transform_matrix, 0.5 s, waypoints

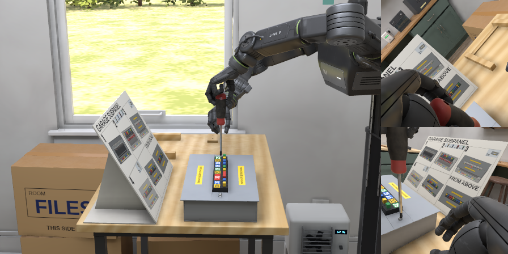R 511 10 114, -3 59 -81, 94 28 17, 18, tips 13 24 104, 20 54 105, 5 55 105, -8 34 56, -18 33 50. L 541 141 244, 2 0 -100, -92 39 -2, 26, tips 12 -20 104, 20 -58 105, 5 -58 105, -8 -36 47, -18 -35 43. Base. Camera 861 1698 619, -14 -95 -27, -99 15 -1
right matrix: -0.328 0.944 -0.026 0.511 0.756 0.278 0.592 0.010 0.566 0.174 -0.805 0.114; gripper: 0.018; thumb: 0.013 0.024 0.104; index: 0.020 0.054 0.105; middle: 0.005 0.055 0.105; ring: -0.008 0.034 0.056; little: -0.018 0.033 0.050
left matrix: -0.386 -0.922 0.015 0.541 -0.922 0.386 -0.004 0.141 -0.002 -0.016 -1.000 0.244; gripper: 0.026; thumb: 0.012 -0.020 0.104; index: 0.020 -0.058 0.105; middle: 0.005 -0.058 0.105; ring: -0.008 -0.036 0.047; little: -0.018 -0.035 0.043
base: 0.000 0.000 0.000

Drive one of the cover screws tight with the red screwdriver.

right matrix: -0.327 0.945 -0.026 0.511 0.756 0.278 0.592 0.009 0.566 0.174 -0.806 0.114
left matrix: -0.897 -0.442 0.006 0.543 -0.442 0.897 -0.010 0.140 -0.001 -0.012 -1.000 0.242; gripper: 0.011; thumb: 0.014 -0.040 0.098; index: 0.020 -0.050 0.104; middle: 0.005 -0.048 0.101; ring: -0.009 -0.035 0.047; little: -0.017 -0.034 0.043
